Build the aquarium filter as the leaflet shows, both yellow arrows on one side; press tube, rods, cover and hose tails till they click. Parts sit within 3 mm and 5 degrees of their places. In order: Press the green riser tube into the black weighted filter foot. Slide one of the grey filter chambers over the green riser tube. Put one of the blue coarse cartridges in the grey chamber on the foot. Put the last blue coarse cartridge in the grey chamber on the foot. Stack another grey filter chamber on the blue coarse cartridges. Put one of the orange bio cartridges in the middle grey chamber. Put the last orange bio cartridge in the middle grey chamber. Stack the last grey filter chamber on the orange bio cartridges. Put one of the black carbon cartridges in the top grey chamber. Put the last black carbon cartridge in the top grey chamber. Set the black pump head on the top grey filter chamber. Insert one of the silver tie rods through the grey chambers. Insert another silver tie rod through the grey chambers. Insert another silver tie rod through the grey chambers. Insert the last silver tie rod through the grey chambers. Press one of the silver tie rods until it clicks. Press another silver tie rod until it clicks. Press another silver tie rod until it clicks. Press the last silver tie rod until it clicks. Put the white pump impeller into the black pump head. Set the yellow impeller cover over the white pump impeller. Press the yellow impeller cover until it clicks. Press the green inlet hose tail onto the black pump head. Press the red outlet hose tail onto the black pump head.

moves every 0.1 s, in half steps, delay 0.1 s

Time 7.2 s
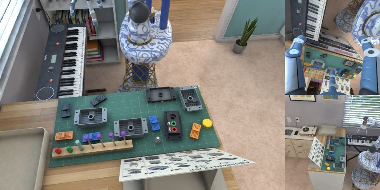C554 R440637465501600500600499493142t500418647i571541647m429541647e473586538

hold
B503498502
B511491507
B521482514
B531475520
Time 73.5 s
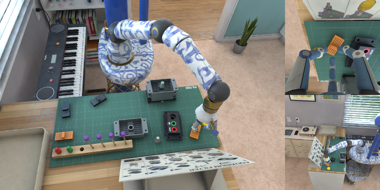C554 R567703350500600500408500540030t500477647i520511647m480512647e523625417

R500538500
R498528499
R499522502
R500518500
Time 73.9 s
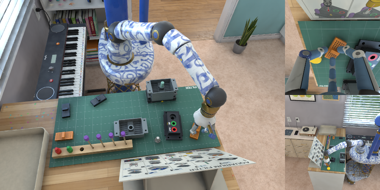C554 R567710350501600500408501540030t500477647i520512647m480512647e524627417

hold
hold
Rt500503500i498499500m503498500
Rt500506500i496498500m505497500
hold
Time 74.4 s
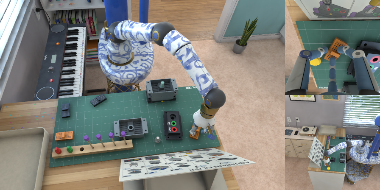C554 R567711350501600500408501540026t500480647i518511647m482510647e524627416

R500502500t500506500i496497500m505497500
Rt500506500i496497500m505497500
Rt500506500i496498500m505497500
Rt500506500i496498500m505497500
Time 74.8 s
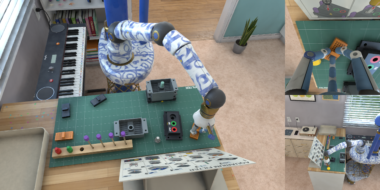C554 R567711350501600500408501540014t500487647i514508647m488507647e524627416

Rt500500499i500500499m505497500
Rt500505497i495497497m505497497
Rt500512494i486492492m512493492
Rt500518491i479488488m518489487
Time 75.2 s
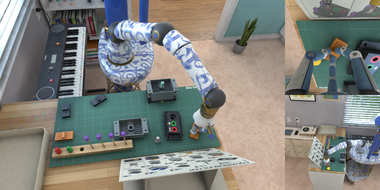C554 R567711350501600500408501540010t500488647i514507646m490506646e524627416

Rt500517491i479489487m519489487
R498496499
R497476500t500514492
R496450505500498500500m520491487
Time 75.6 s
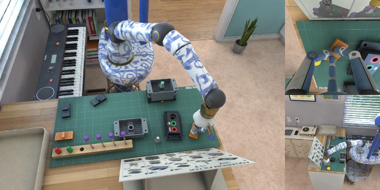C554 R567709350501600500408501540006t500492645i512506646m490504646e524627417

R490424523500494500500
R478410544500488500500
R464414571500478500500
R452428592502470501500
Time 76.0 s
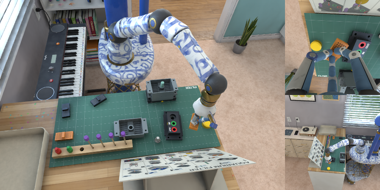C554 R562692359501600500405501531006t500492645i512506646m490504646e518611426

R445446605502466501500
R443460611502466501500i479491487m520492487
R441468614500466503500
R441474614500466503500
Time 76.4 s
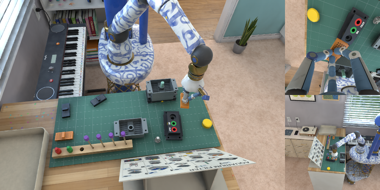C554 R550683382501600499400501507006t500492645i512506646m490504646e504592444

R444484609502470501500
R449494600503478502500t500512493m521493487
R462508574503488502500
R476518547
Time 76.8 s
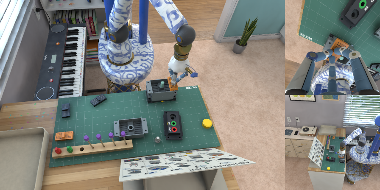C554 R540681403501600500400501490006t500492645i512506646m490505646e489584457

R490522523502498501500
R497518508i478492487m521493487
R500512500
hold
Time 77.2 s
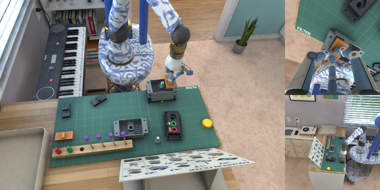C554 R539685406501600500401501489006t500492645i512506646m490505646e488584458

R500502500
hold
Rm522494487
hold
R500500500
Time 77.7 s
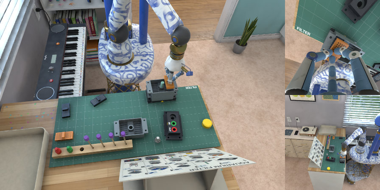C554 R539685406501600500401501490006t500492645i512506646m490505646e489584458

R500512500500498503500
R502522501499496507500
R502522501
R502518501t500511494i478493487
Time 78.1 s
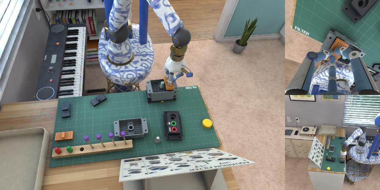C554 R539688406498600500401498488006t500492645i512506646m491505646e491585456

R500516500
R500514500
R500508500
hold
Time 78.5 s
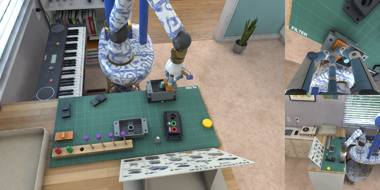C554 R539692406497600500401497488006t500492645i512507646m490505646e493585456

hold
Rt500495499i499500501m501500501
Rt500494499
Rt500488504
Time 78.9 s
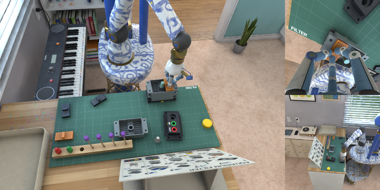C554 R539692406497600500401497488010t500489644i514507647m489505647e493585456

Rt500485505i498499499m503499499
Rt500485504
Rt500484503
Rt500484502m502500499
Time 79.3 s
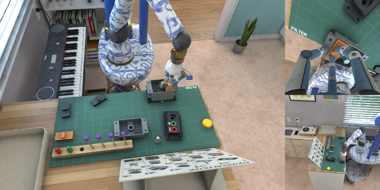C554 R539692406498600500401498488022t500472650i514507647m489505647e493585456

Rt500484502m502500500
Rt500484501i498499500
hold
hold
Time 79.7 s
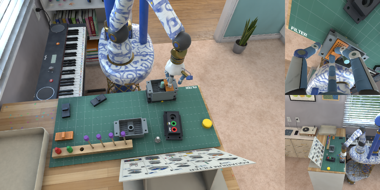C554 R539692406497600500401498488035t500452652i514507648m489505648e493585456

Rt500495498
Rt500497497m502500500
Rt500496497i499500500m501500500
Rt500493497
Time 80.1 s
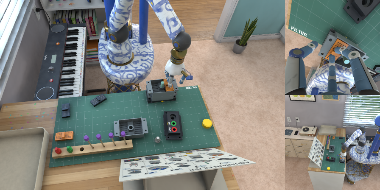C554 R539692406497600500401497488039t500447649i515507648m488505649e493585456

Rt500491498
hold
Ri499500500m501500500
hold
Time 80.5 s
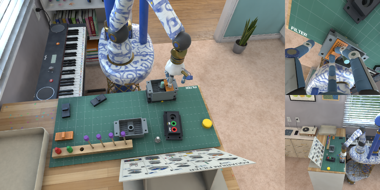C554 R539692406497600500401497488045t500439647i515507648m488505649e493585456

hold
R499510502
R497520500
R498524499
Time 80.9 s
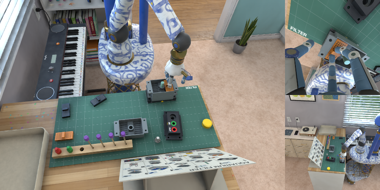C554 R539694406497600500401497488045t500438647i515507649m488505649e494586455

R500520500
R500512500
R500504500
hold
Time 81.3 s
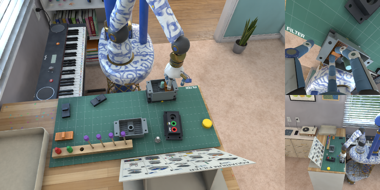C554 R539697406497600500401497488045t500438647i515507649m489505649e495586454

hold
Ri505503500m495503500
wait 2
Ri506503501m495503500
Rm494503500
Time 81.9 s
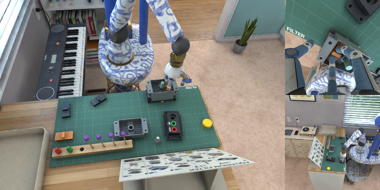C554 R539697406497600500401497488050t500438647i518509648m485507648e495586454

Rm493504501
Ri502501502m498501501
Ri498499501m500500501
Ri495498501m504498501
Rm503498501
